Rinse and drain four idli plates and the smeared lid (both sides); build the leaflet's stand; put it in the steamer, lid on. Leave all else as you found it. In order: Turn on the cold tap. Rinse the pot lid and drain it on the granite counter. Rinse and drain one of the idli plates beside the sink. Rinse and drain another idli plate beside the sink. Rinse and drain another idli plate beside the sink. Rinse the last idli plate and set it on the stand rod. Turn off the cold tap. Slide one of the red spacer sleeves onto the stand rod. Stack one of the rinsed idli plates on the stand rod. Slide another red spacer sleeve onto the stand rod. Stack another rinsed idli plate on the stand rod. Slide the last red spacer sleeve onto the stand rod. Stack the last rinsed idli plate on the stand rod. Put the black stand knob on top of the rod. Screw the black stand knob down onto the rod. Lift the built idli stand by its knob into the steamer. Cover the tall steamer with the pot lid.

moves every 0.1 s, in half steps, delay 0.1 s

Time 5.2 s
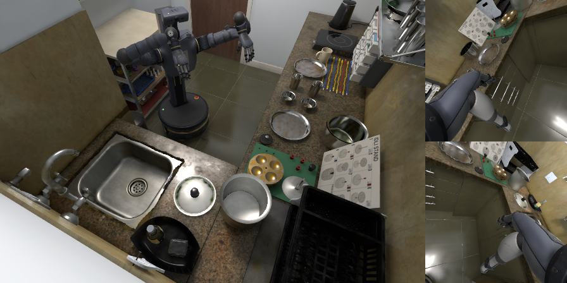C554 R457702531500600500549500413096t515488623i521606624m504606625r487607622l472604602e370680536 L551700574500600500451500587096t515512623i521394624m504394625r487393622l472396602e560697658

hold
R500498500 L500498500
R500492500e500492500 L500492500e500492500
R500484500e500484500 L500484500e500484500
R499476502e500474500 L499476502e500476500
R499468502e500468500 L499468502e500468500
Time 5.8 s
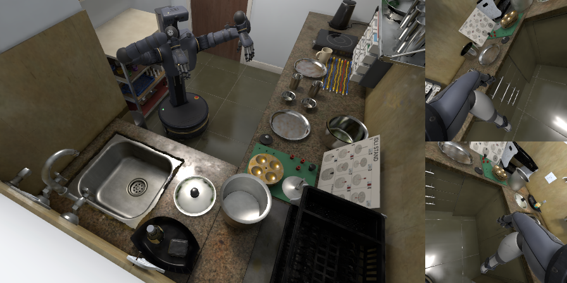C554 R457700530500600500549500413096t515488623i521606624m504606625r487607622l472604602e370677536 L551697574500600500451500587096t515512623i521394624m504394625r487393622l472396602e560694658

R500460500e500462500 L500462500e500460500
R500454500e500458500 L500456500e499456497
R500450500e502454501 L500448500e497454496
R500452500e502456501 L500450500e499454497
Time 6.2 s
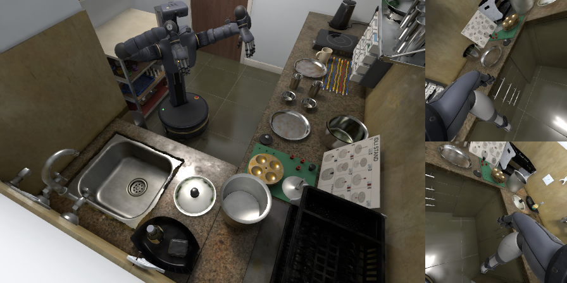C554 R458691531500600500549500413096t515488623i521606624m504606625r487607622l472604602e371668536 L551689574500600500451500587096t515512623i521394624m504394625r487393622l472396602e560685658

R500454500e500456500 L498454499e499456497
R500458500e500458500 L500458500e500458500
R500458500e500458500 L500458500e500458500
R500458500e500458500 L500458500e500458500
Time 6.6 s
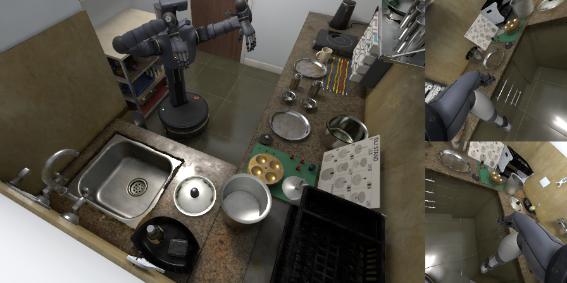C554 R458681531500600500549500413096t515488623i521606624m504606625r487607622l472604602e371659536 L551679574500600500451500587096t515512623i521394624m504394625r487393622l472396602e560676657

R500458500e500458500 L500456500e500458500
R498460499e498460499 L500460500e500458500
R498458499e500458500 L500458500e500458500
R499458502e500458500 L500458500e500458500
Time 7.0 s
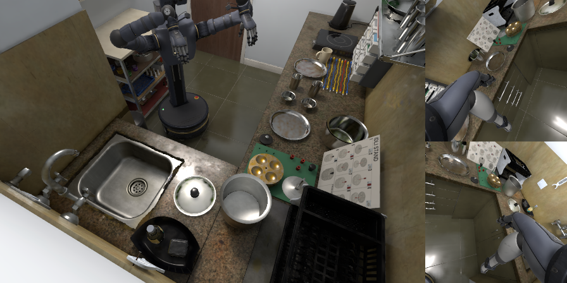C554 R457672530500600500549500413096t515488623i521606624m504606625r487607622l472604602e371650536 L551670574500600500451500587096t515512623i521394624m504394625r487393622l472396602e560667657

R499460502e500458500 L499460502e500460500
R500458500e500458500 L499458502e500458500
R500458500e500458500 L500458500e500458500
R500460500e500458500 L500460500e500458500
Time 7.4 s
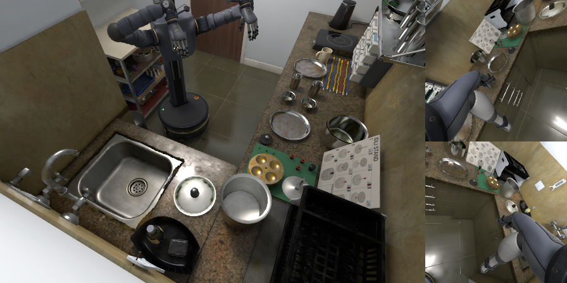C554 R457663530500600500549500413096t515488623i521606624m504606625r487607622l472604602e371641536 L551660574500600500451500587096t515512623i521394624m504394625r487393622l472396602e560658657

R500458500e500458500 L500458500e500458500
R500458500e500458500 L500458500e500458500
R500456500e500458500 L498456499e500456500
R500458500e500458500 L500458500e500458500
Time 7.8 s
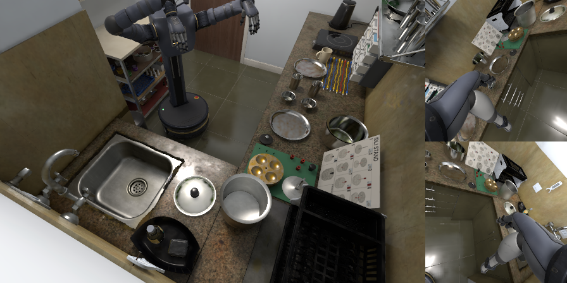C554 R458654531500600500549500413096t515488623i521606624m504606625r487607622l472604602e371632536 L551652574500600500451500587096t515512623i521394624m504394625r487393622l472396602e560648657

R500458500e500458500 L500458500e500458500
R499458502e500458500 L500458500e500458500
R499458502e500458500 L500458500e500458500
R500458500e500458500 L499458502e500458500
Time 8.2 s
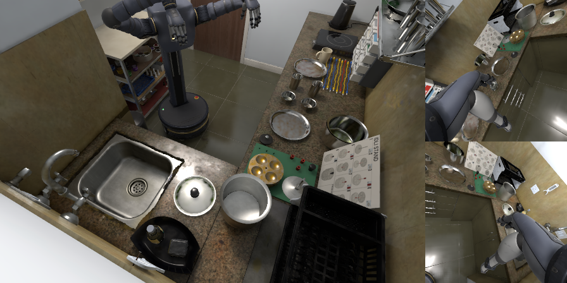C554 R457645531500600500549500413096t515488623i521606624m504606625r487607622l472604602e371623536 L551642574500600500451500587096t515512623i521394624m504394625r487393622l472396602e560639657

R498460499e498460499 L499460502e500460500
R500460500e500460500 L500458500e500460500
R500460500e500460500 L500458500e500460500
R500460500e500460500 L500460500e500460500
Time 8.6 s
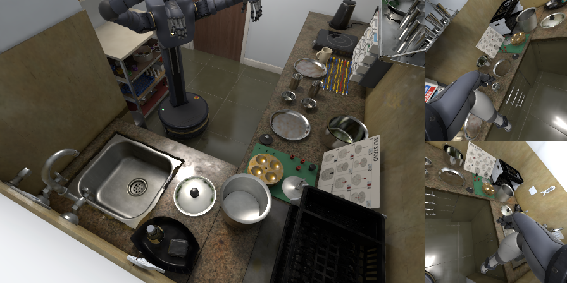C554 R457636531500600500549500413096t515488623i521606624m504606625r487607622l472604602e371614536 L551634574500600500451500587096t515512623i521394624m504394625r487393622l472396602e560631657

R500460500e500460500 L500462500e500460500
R500460500e500460500 L500460500e500460500
R500460500e500460500 L498460499e500460500
R500466500e498462499 L498466499e501462503
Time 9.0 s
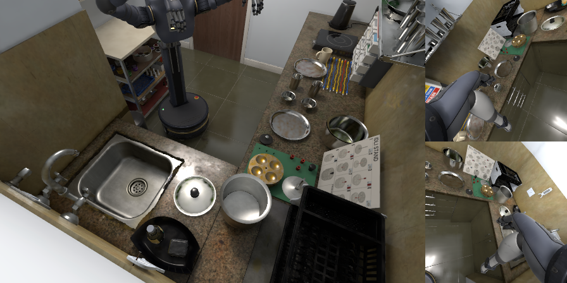C554 R458627531500600500549500413096t515488623i521606624m504606625r487607622l472604602e371606536 L551625574500600500451500587096t515512623i521394624m504394625r487393622l472396602e560622657

R500474500e497468496 L500476500e502468505
R498484499e497478496 L502484501e503480504
R500492500 L500492500e501490503
Le500498500
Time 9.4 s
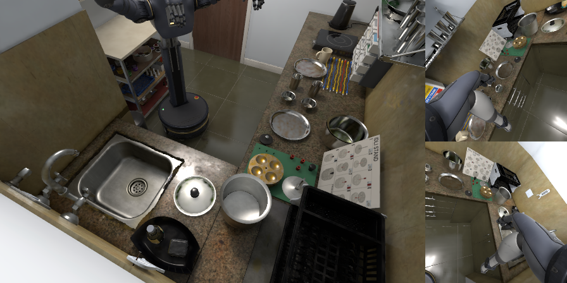C554 R457623531500600500549500413096t515488623i521606624m504606625r487607622l472604602e370601536 L551620574500600500451500587096t515512623i521394624m504394625r487393622l472396602e560617658

R500498500
hold
hold
L499498502
E493510
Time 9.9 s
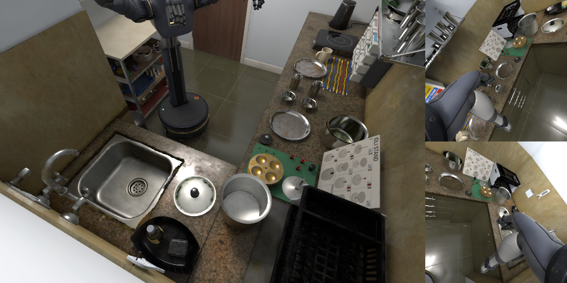C554 R457622530500600500549500413096t515488623i521606624m504606625r487607622l472604602e370601536 L551620574500600500451500587096t515512623i521394624m504394625r487393622l472396602e560617658

E476535
E455565
E441585
E441584
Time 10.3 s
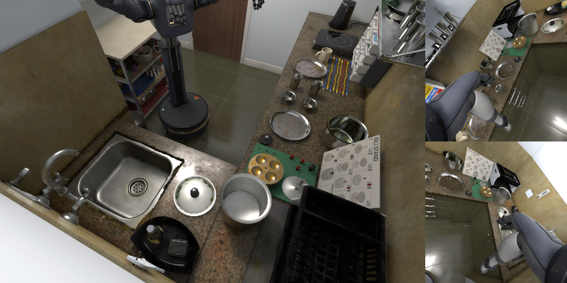C554 R457622530500600500549500413096t515488623i521606624m504606625r487607622l472604602e370601536 L551620574500600500451500587096t515512623i521394624m504394625r487393622l472396602e560617658

E458560
hold
hold
hold
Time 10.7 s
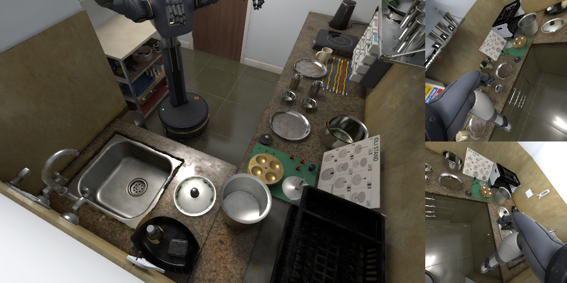C554 R457622530500600500549500413096t515488623i521606624m504606625r487607622l472604602e370601536 L551620574500600500451500587096t515512623i521394624m504394625r487393622l472396602e560617658

hold
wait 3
B500500506
B500500516
B500500523
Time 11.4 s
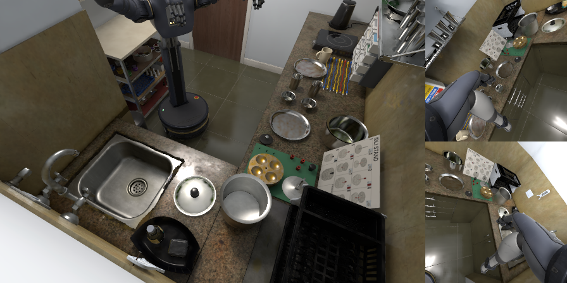C554 R459622531500600500551500414096t515488623i521606624m504606625r487607622l472604602e372601535 L552620576500600500449500586096t515512623i521394624m504394625r487393622l472396602e560617661

B500500517
B503500506
B508500499
B516500499
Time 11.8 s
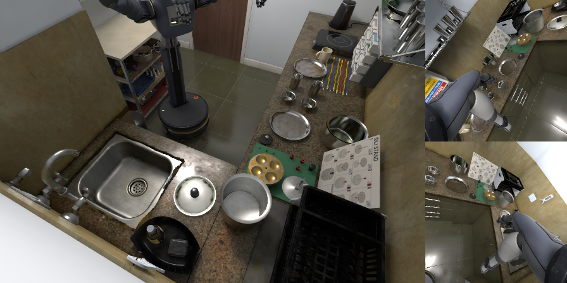C554 R464622532500600500553500415096t515488623i521606624m504606625r487607622l472604602e377601532 L555620580500600500447500585096t515512623i521394624m504394625r487393622l472396602e560617664

B525500499
B533500499
B539500500
B545500500
